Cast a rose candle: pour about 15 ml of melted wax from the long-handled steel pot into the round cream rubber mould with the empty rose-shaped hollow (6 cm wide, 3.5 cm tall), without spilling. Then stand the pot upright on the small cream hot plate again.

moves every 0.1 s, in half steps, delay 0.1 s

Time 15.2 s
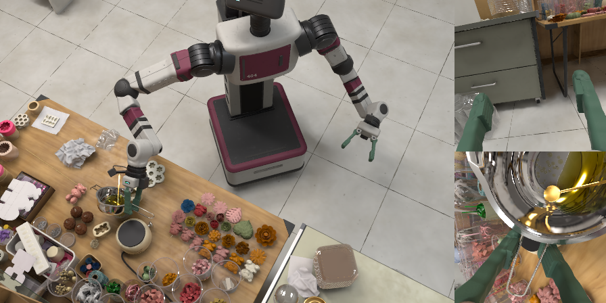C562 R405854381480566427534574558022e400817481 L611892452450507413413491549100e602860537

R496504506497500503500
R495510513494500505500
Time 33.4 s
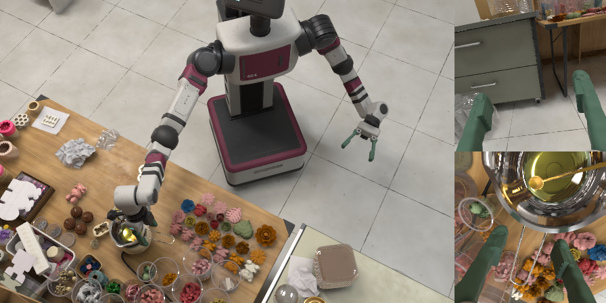C562 R423847360505598482530516594057e439811426 L611892452450507413413491549100e602860537

R486468504503506531500
R484470503502506534500
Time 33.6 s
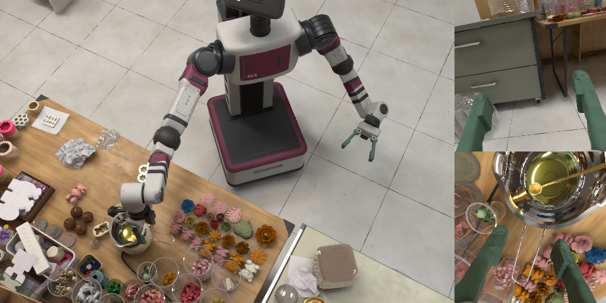C562 R422845360496598482530518594057e440811426 L611892452451507413413491549100e602860537

R484472503503504536500
R482472504505506535500
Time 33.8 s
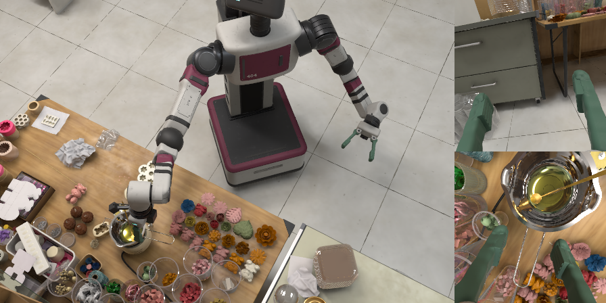C562 R420841360482597483530522593057e442812425 L611892452451507413413491549100e602860537

R482472504505506535500
R482472504504506533500
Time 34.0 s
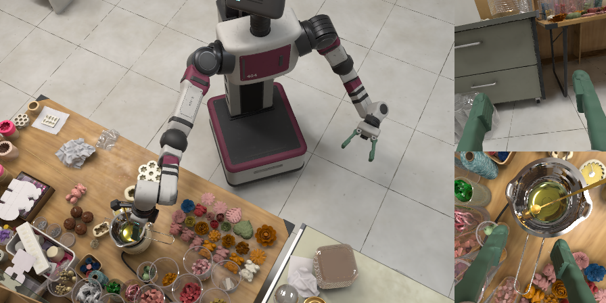C562 R418838361469594485529524593057e446812424 L611892452451507413413491549100e602860537

R484474503503504531500
R488478503502504525500
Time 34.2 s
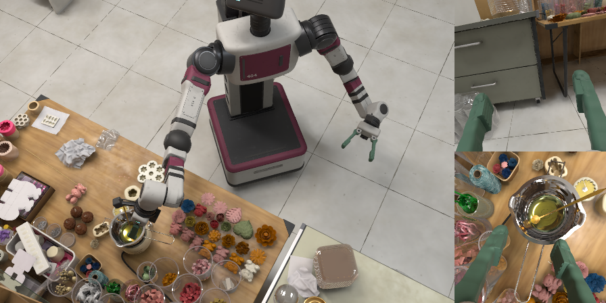C562 R415834361455588487527528592057e450812422 L611892452451507413413491549100e602860537

R493484503501504517500
R496492502500502511500
